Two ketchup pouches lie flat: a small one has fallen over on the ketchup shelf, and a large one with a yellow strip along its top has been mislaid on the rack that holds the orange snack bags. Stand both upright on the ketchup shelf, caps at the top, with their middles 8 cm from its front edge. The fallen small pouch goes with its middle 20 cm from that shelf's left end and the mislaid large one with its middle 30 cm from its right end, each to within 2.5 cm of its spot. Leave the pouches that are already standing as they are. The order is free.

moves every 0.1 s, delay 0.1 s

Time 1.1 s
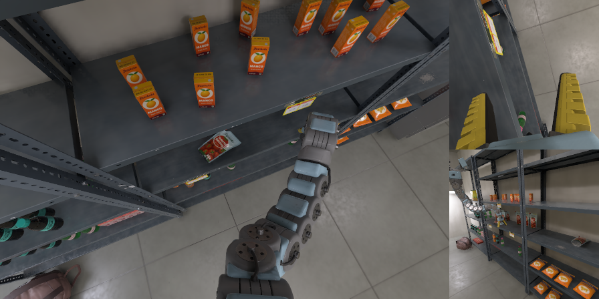C569 R598703338522597511535502406092e564640277

hold
R492501499500499500500
R480503498501498499500
R468505497502496498500
R462505497502495497500
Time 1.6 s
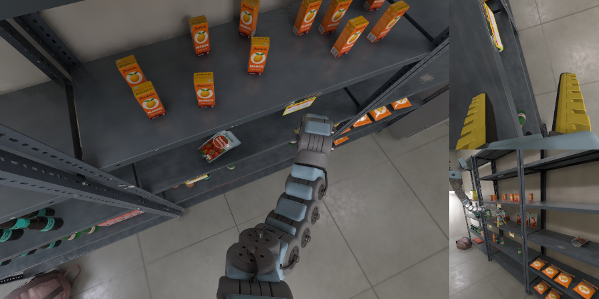C569 R592703337523596513538503407092e563642275

R457506496502495497500
R453505496503495498500
R452504495503495498500
R452502497503495498500
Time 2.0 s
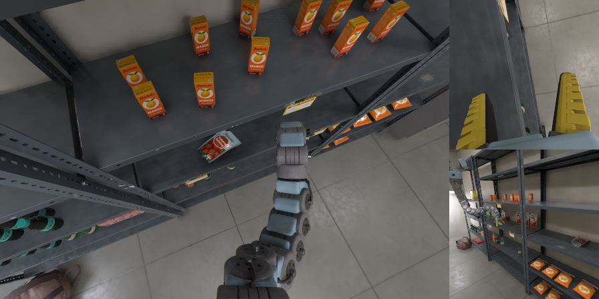C569 R572705335527595518545505411092e554648267

R451502499502495498500
R451501501501494499500
R451500503501494499500
R452500504501495499500
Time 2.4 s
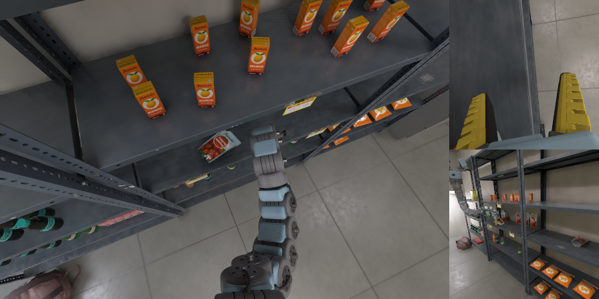C569 R551705335528593524552506415092e544652264

R451500506501495499500
R451500509501494499500
R452502510500494499500e467504511
R453502511500495499500
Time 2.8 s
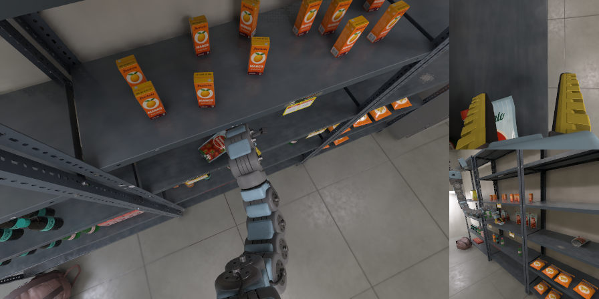C569 R529706338528592527559506420092e532654266

R454502511500495499500
R458503510499495499500
R463502509498496499500
R468500508499497499500
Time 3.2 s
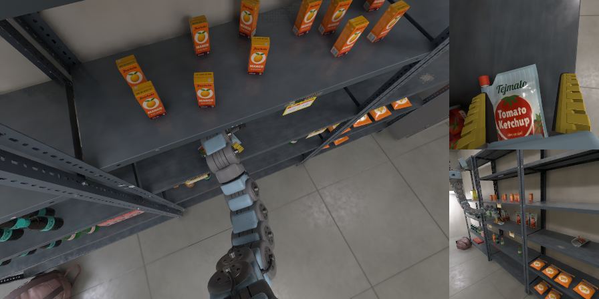C569 R510707342527592528565504424092e518655272

R478499506500497500500
hold
R501501500500500500500
R501501499
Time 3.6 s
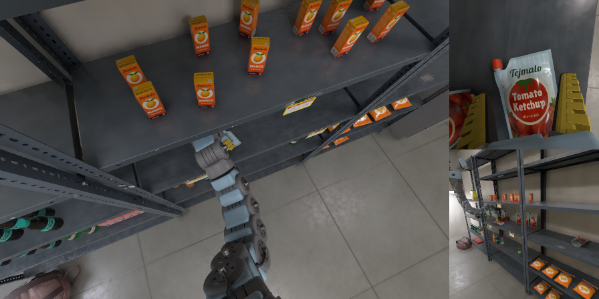C569 R502707345527592528568503426092e510654275

hold
R499505500500501500500
R498514499500503500500
R498517499
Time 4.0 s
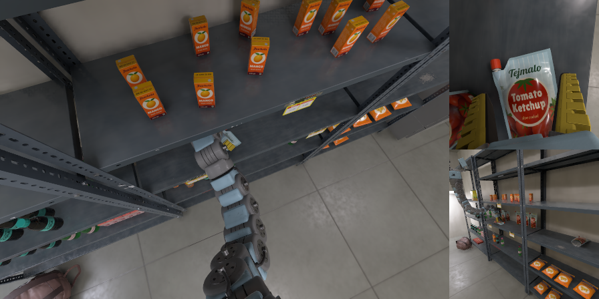C569 R502709344527592528566503425092e510654275

R499514500500501500500
R499511500
R499510499
R500508499
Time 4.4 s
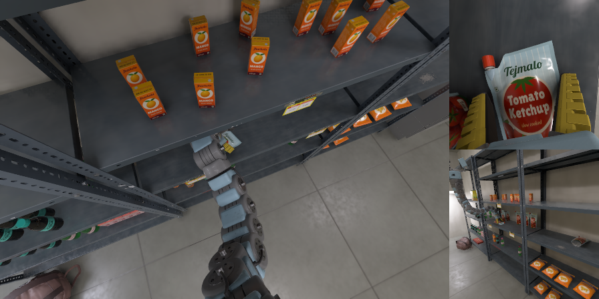C569 R502715344528592527565502424092e508656275

R500505500
hold
hold
R500500501501500500490
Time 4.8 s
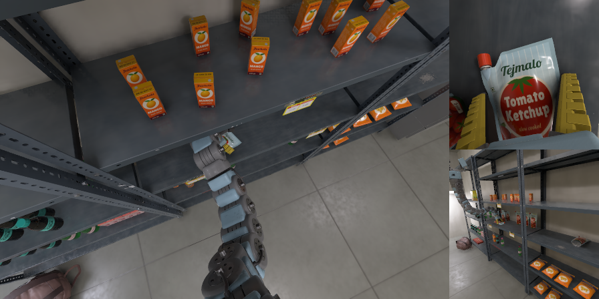C569 R502717344528592527565502424092e508657275

R500500500500500500490
R500500500500500500490
R500500500500500500490
R501500500500500500490
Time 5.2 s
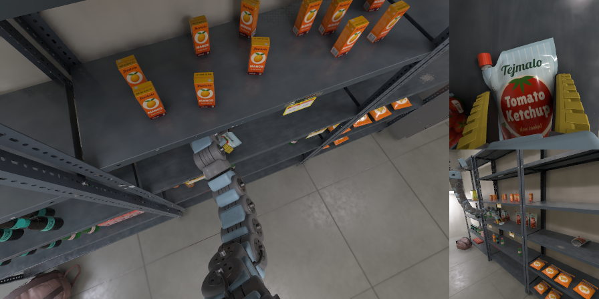C569 R502717344528592527565502424082e508657275

R500500502501500501490
R499501502501500501490
R499501502501499500490
R499501502501499500490
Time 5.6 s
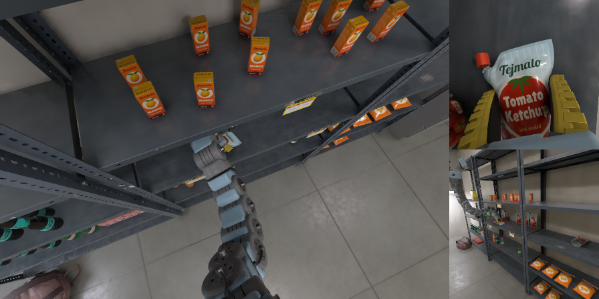C569 R502717344528592526565502424070e508657275

R499502502501500501490
R499502502501500501490
R498502502502500501490
R498502502502500501490
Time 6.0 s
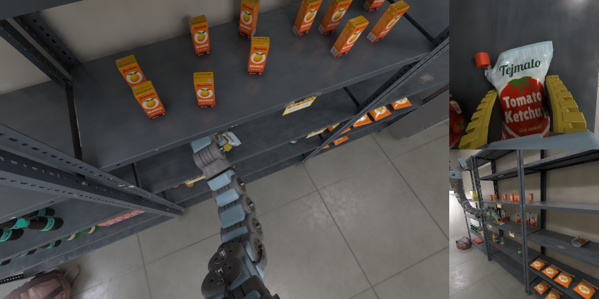C569 R502716344529592526565501424058e507657275

R498502502502499502490
R498502502501499502490
R499502502501500501490
R498502502502500501490
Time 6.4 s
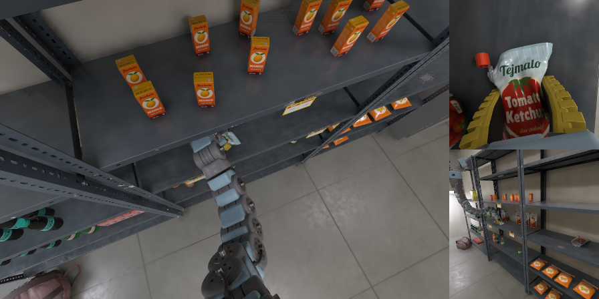C569 R502716344529592526565501424047e507657275

R498502502502500501490
R499502501501500501490
R499502501501500501490
R499501500501500501490
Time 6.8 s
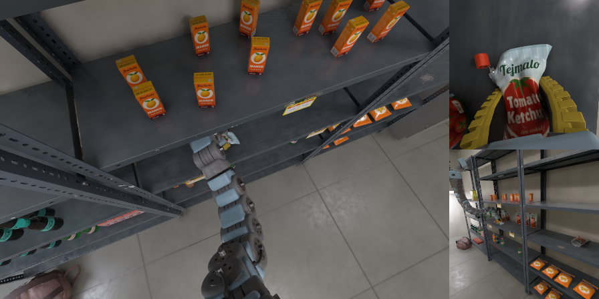C569 R502716344529592527565502424038e507657275

R499500501501500501490
R500500500500500501490
R500500500
hold
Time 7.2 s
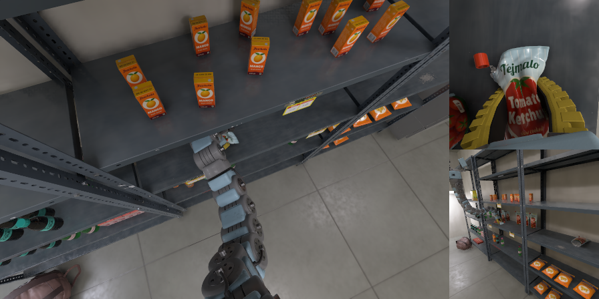C569 R502716344528592527565502424032e508657275

hold
R495495498505498498492
R491489495509497496500
R488486491511496495500
